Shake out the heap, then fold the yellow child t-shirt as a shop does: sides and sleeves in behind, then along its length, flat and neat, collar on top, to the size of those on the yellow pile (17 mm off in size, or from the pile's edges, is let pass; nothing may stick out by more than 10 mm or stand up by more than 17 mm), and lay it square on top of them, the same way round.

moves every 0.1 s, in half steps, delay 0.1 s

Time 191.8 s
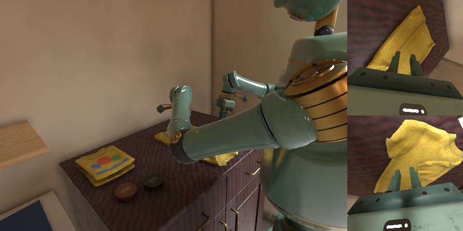C521 R551602478478598498506499400024e630573495 L500599465493585552522450584027e504568365

R466500481500492502500 L471500465498492500500 B500497478
R465500479500492500500 L469500463500490500500e489512468 B500497478
R465498479500490500500 L469500463500490500500 B500497477
R463498477500490500500 L467500461500490500500 B500497477
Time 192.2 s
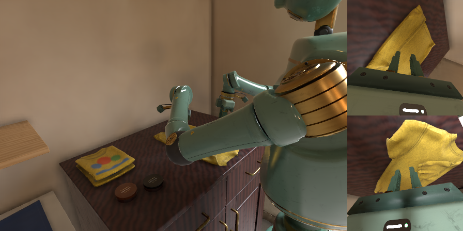C521 R551603478478598498505500400024e629575493 L500599465493585552522450584027e501570366

R463500477500490500500e456516491 L467500461500490500500 B500497476
R461498477500490502500 L467500461500492500500 B500496476
R461498477500490502500 L467498459500492500500 B500496475
R461500477500490500500 L467498459500490500500 B500496475
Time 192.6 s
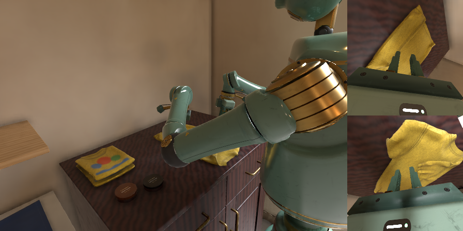C521 R551602478478598498506499400024e629578491 L500599465493585552522450584027e498572366

R459500477500490500500 L465500459498490500500 B500497475
R459498475500490500500 L463500457498490500500 B500497475
R459498475500490500500e454510489 L463500457500490500500 B499496474
R459498475500490502500 L465500457500490500500 B499496474
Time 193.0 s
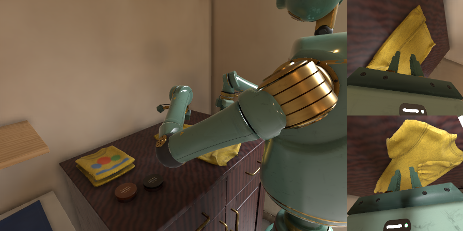C521 R551603478478598498506499400024e629579489 L500599465493585552522451584027e494572367

R459498475500490502500 L467498459500490500500 B500496474
R459498475500490500500 L463498457500488500500 B500497474
R457500475500490500500 L461502457500490500500 B500497474
R459500475500490502500 L463500457500490500500 B500496473
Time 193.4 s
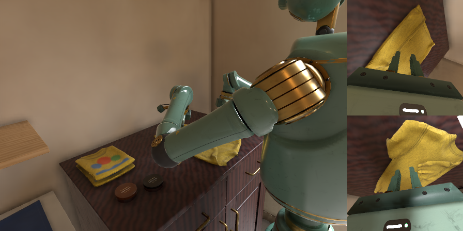C521 R552603478478598498506499400024e629580486 L500599465493585552522450584027e491573368

R459498475500490502500e458508485 L465498457498490500500 B500496474
R461498477500490500500e456506485 L467500459498490500500 B500496474
R459498475500490500500 L465500457500490500500 B500496474
R459498475500490500500 L465500457500490500500e489502458 B500497475
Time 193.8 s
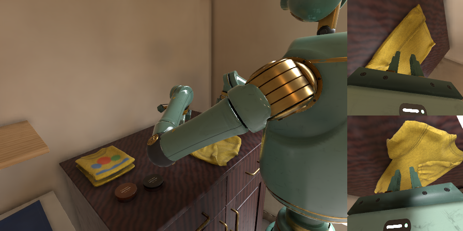C521 R552603479478598498505499400024e629581483 L500599465493585552522450584027e488572369

R461500475500490502500 L467498459500490500500 B500497475
R461500477500490502500 L467500459500490500500 B500497475
R463498479500490500500 L467498463500490500500 B500496476
R463498479500492500500 L467500463498490500500 B500496476
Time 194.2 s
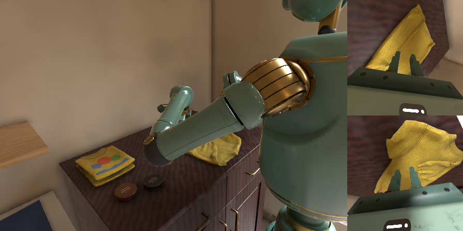C521 R552603479478598498506499400024e629581480 L500599465493585552522450584027e485572369

R463498479500492500500e462504485 L467500463498492500500 B500497477
R465498479500492502500 L469500463500492500500 B500497478
R463498477500490502500 L469500463500492500500 B500497478
R467500479502492500500 L471498465500492500500 B500497478
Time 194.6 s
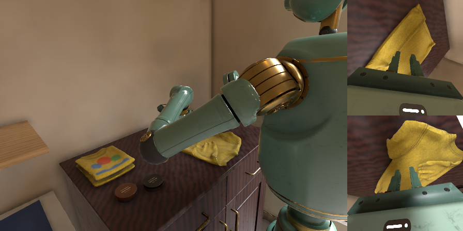C521 R552602479478597498505499400024e629581477 L500599465493585552522450584027e483571370

R470500481502492500500 L471498467500492500500 B500497479
R470498483500492500500 L473500467500492500500 B500497480
R470498481500492500500 L473500469500492500500 B500498481
R472498483500492500500 L475500471500492500500 B500498482
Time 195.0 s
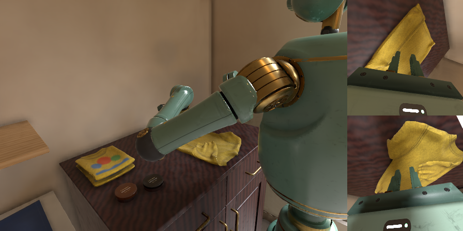C521 R552603479478598498505499400024e630580474 L501599466493585552522450584027e481568370

R472498485500494502500e474502485 L475498471500492500500 B500497483
R474498485500494502500e474502483 L477498473500494500500 B500497483
R478500485500494500500 L481500474498494500500 B500498484
R478500487500494500500 L479500476498494502500 B500498485
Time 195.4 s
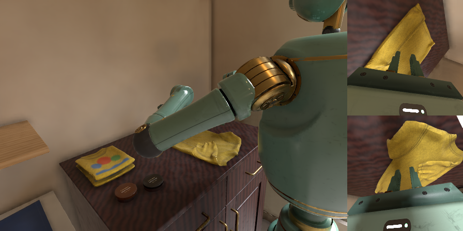C521 R552602479478598498505499400024e630580471 L501599466494585552522450584027e479566370

R478500487500496500500 L479500478500496500500 B500498487
R480498488500496500500 L484498480500496500500 B500498488
R484498488500494502500 L486498480500496500500 B500499488
R484498490 L486498482500496500500 B500499489
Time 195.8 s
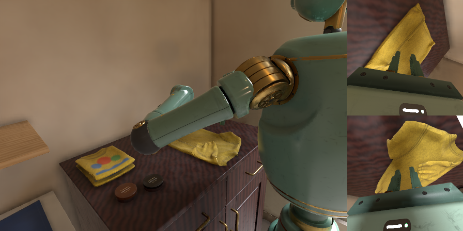C521 R552602479478598498505499400024e630579469 L501599466493585552523450584027e478563371

R486500492500496500500 L486500484500496500500 B500499491
R488500492 L490500486500496500500 B500498492
R490500492500498500500 L490500488 B500499493
R492498494500498500500 L492498490500498500500 B500499494
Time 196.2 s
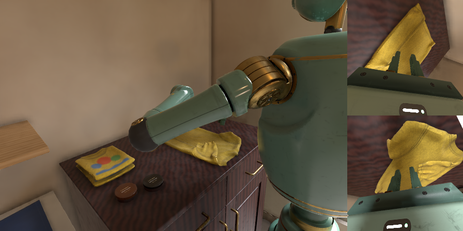C521 R552603479478598498505499400024e630578467 L501599466493585552523450584027e477561371

R492498494 L492498492500498500500 B500499495
R494498496 L496500494 B500499496
R498500498 L500500496
R498500498 L500500496 B500500499
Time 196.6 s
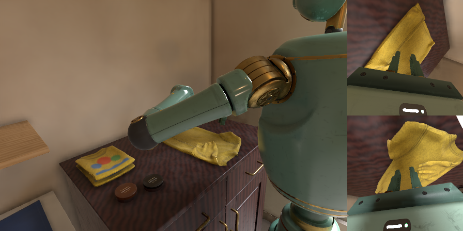C521 R553602479478598498504499400024e630577467 L501599466494585552523450584027e477560371

R498498498500498500500
R500498498
L500498500
hold
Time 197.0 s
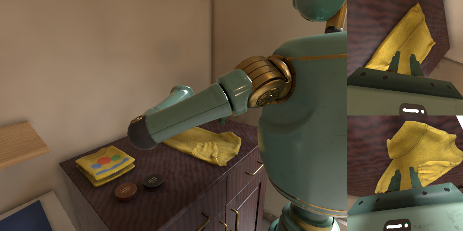C521 R552602479478598498505499400024e630577467 L501599466494585552523450584027e476559371

hold
hold
R510500498500514500500 L501500528498506510500
R520502498500526498500 L501500556494512518500
R524502497500532498500 L502500570493516522500
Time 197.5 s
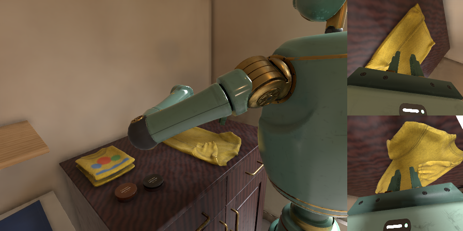C521 R553602478478598499502499400024e631578467 L501599468492585552525451584027e477561373

R524502497500532498500 L502498570493516524500
R524502495500532498500 L502498566495516524500
R524502495498534496500 L502498568495516524500
R524502495498532496500e514502504 L500498568495516524500
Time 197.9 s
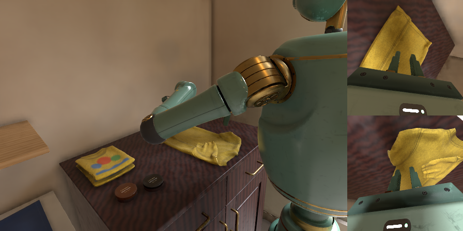C521 R558603478480598504478499402024e635579468 L501599482484586548542462582027e482565390

R524502497500532498500e514504504 L500498570495516524500
R524502495500532498500e516502506 L500498568495516524500
R522502495500530498500 L501498564495514522500
R514500498500520498500 L501498540496510514500
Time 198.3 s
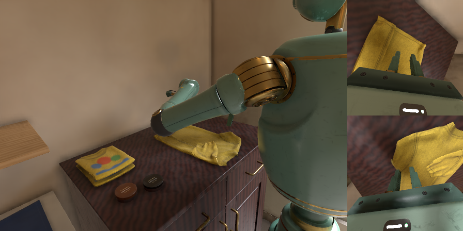C521 R563604477483598508456499410024e639579469 L500599497475585546557474578027e489566405

L500498514500504506500
hold
hold
R510508498500508500500 L507518532496504508500
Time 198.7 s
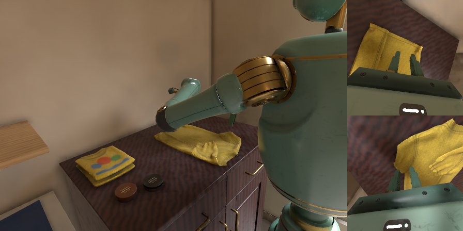C521 R564604477484598509448500415024e640579470 L500599502472584546562479576027e491565409

R518516498500518500500 L515536564492508516500
R522520499500524498500 L522544580492510520500
R520518498500524498500 L520542578492510520500
R520518496500524500500 L518542576492510520500
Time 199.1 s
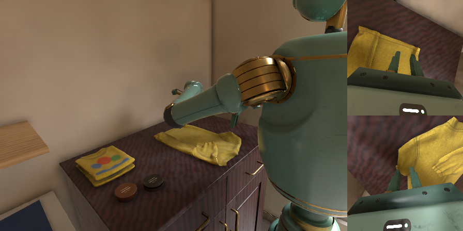C521 R567607477486598511439500421024e642580470 L503605513466583544566488574027e499566419

R518518496500522500500 L518538570494510518500
R512510496500514500500 L513524544496508512500
R506504498 L506508516
L500498502
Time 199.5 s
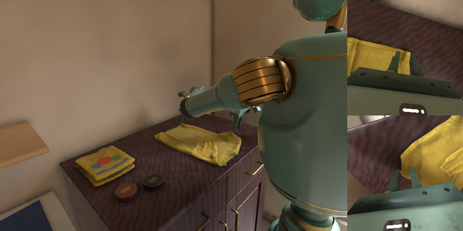C521 R571610476488598513428500430024e645581470 L506613526459581542572500570027e514563432

hold
hold
hold
hold
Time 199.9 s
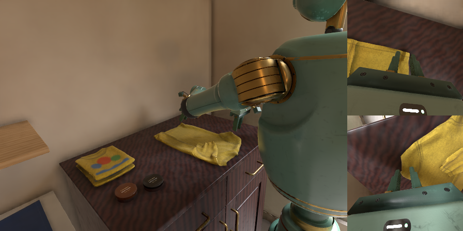C521 R571610476488598513428500431024e646582470 L506612526459581542572500569027e514563432

R498512502500500500505e498512488 L504512506500500500505
R498528504e500520480 L508524514
R500536506e501522478 L512528520500500500496
R500534506500500500500 L512526520
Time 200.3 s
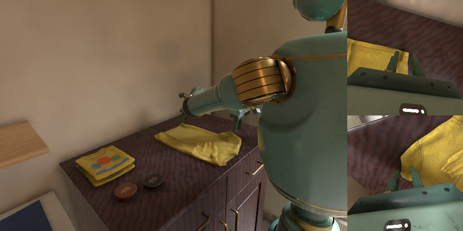C521 R571613477488598513428500431029e645584468 L506615528459581542572500569032e517563434

R500530502 L508522512
R500526500 L502518504
R500524498 L500516500
R500522498 L502514500
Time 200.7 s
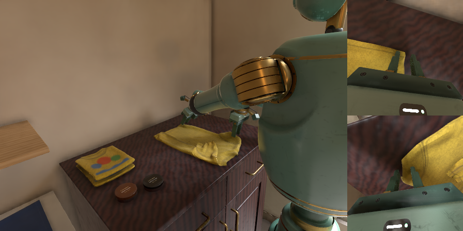C521 R571620478488599513428500431029e646587465 L508620531459581542572500569028e523562437

R500514498 L502508500
hold
hold
R500498500
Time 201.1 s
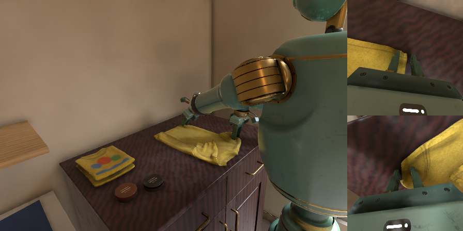C521 R570623478488598513428500431029e647588463 L508622531459581542572500569028e524562437

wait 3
R502498500
hold
L500500500
R500500500
hold
R500500500500500500497 L500500500502500500497
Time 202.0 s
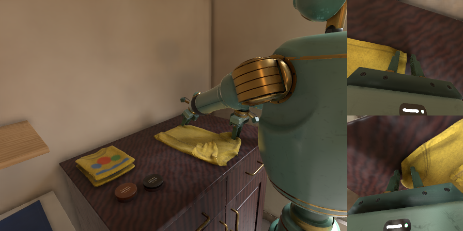C521 R571623478488598513428500431029e647588463 L508622531459581542572500569028e524562437

R498500498 L498500498
R498498496500500500497 L496500496500500500497
R496498494 L496502496500500500497
R496498494500500500497 L496500496500500500497
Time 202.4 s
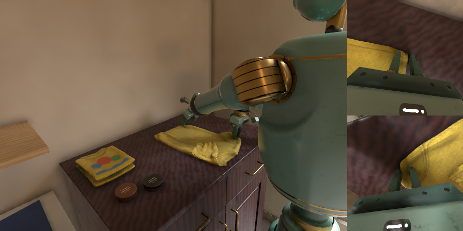C521 R570623477488598513428500431023e647588463 L507622531459581542572500569022e523563436

R496500496 L496500494500500500497
R496500496500500500497 L496500494500500498497
R496500496 L496500496500500500497
R496498494500500500497 L496500496500500500497
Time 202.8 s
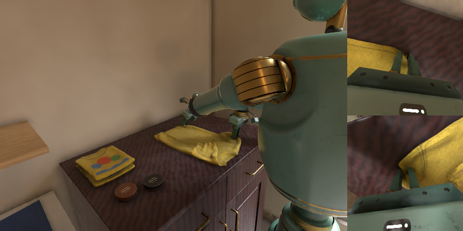C521 R569623477488598513428500431017e646588463 L507622530459581543572500569016e522563435

R496498494 L496500496500500500497
R496498496500500500497 L496500494500500500497
R496500498 L498500496500500500497
R498500498500500500497 L498500498500500500497
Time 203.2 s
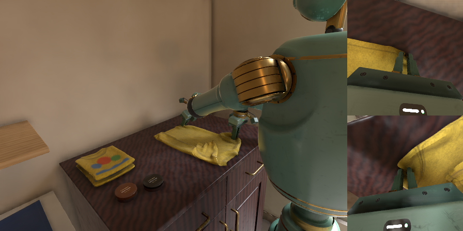C521 R568623476488598513428500431012e645588463 L506622529459581543572500569010e520564435

hold
R500498500500500500497 L500500500500500500497
hold
R498490496 L498494498502500498500
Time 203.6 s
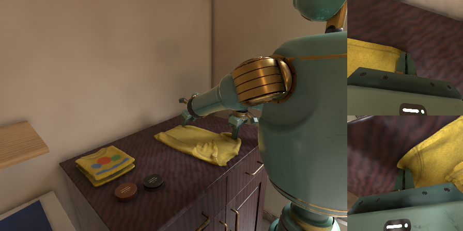C521 R568622476488598513428500431003e645588463 L506622529459581543572500569003e520564434

R496480494502500498500 L498488496504500496500
R496474492504500496500 L496484496504500494500
R494472490504500496500 L496484496504500494500
R490472484504500496500 L492484492506500494500
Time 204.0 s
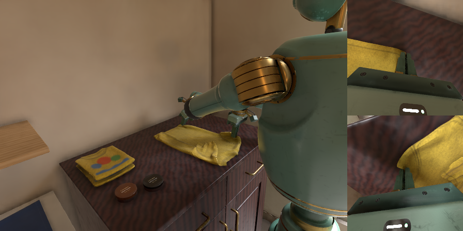C521 R567619474490598514428503431003e643586464 L505620528462581544572496569003e517564433

R482470480504500496500 L490484488510500492500
R475470477504500494500 L486482486510500490500
R475470477506500494500e464464519 L486482486510500490500
R484480484e478470519 L490488490508500492500
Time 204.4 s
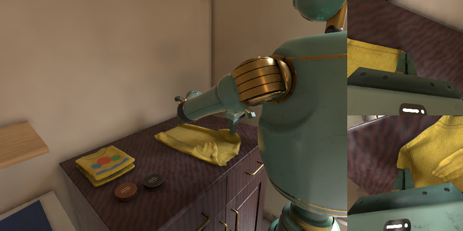C521 R563613470493598517428507431003e637582465 L503616526466580549572488569003e510566428

R496492494
R500498498
hold
hold
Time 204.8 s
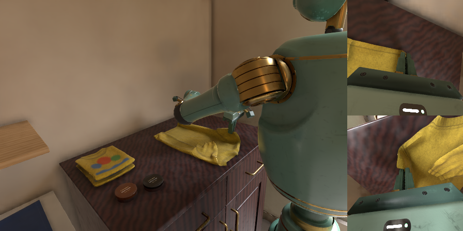C521 R562611469494598519428509431003e634579468 L502616525469580551571484568003e507566425

hold
hold
R500500498
hold
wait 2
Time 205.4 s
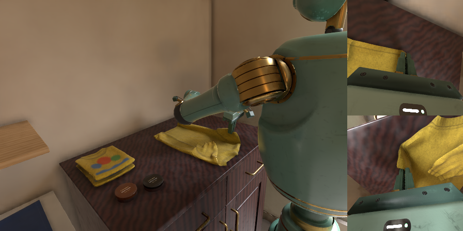C521 R562611469494598519428509431003e634579468 L502616525469580551571484568003e507566425

R500498496 L500498498
R490494488502500498500e486482508 L496496494504500496500
R479490478504500496500e470466513 L490496488508500492500
R473488473504500494500e462466507 L486496486510500490500
R471490473504500494500e460474497 L484496486510500490500
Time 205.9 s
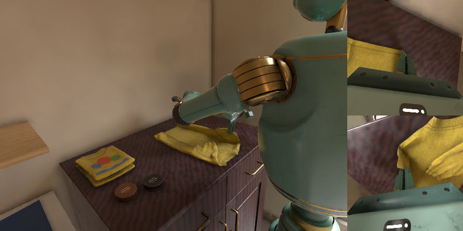C521 R561610467495598520428510431003e631575469 L502615525470579553571482568003e505567423

R473496475504498496500e462474495 L488498486510500490500
R475502475506500496500e466474497 L490500488510500490500
R477508475506500496500e466480491 L492504490510500490500
R477510477504500496500e468492483 L490506490510500490500
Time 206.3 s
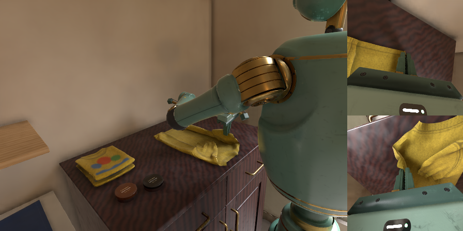C521 R554609461499597524429516432003e623569468 L498615522476577559569470566003e500568417

R480510480504500496500 L492504490510500490500
R484514482504500496500 L494506490508500492500
R486516482 L494506492508500494500
R488516484502500498500 L494506494506500494500
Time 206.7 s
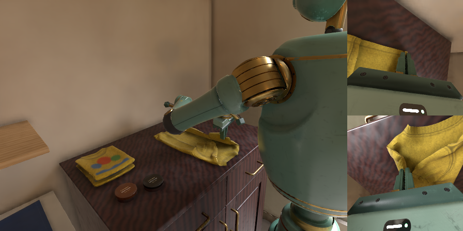C521 R550612457503596527429521432003e617568464 L496616520482575564566461564003e497570413

R492510490502500498500 L496504496
hold
hold
hold
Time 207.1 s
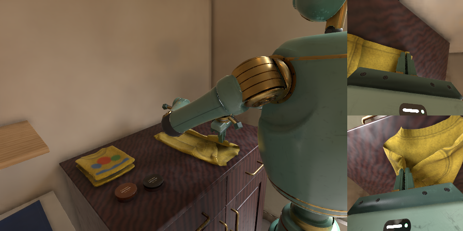C521 R548614455504596528430523433003e614569462 L495617519484573566565458563003e496571411

hold
hold
R492510492502500498500 L496504494504500496500
R484522484 L490508488508500492500
